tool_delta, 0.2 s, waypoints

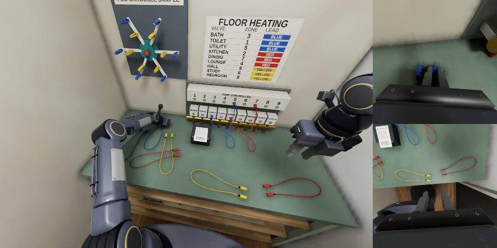R 323 344 239, 2 99 15, 98 0 -18, 32. L -138 693 760, 30 71 64, 91 0 -42, 13. Base. Camera 709, 0 69 73, 100 0 0

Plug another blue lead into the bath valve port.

R500500500 L521500478500500500487 B500500500
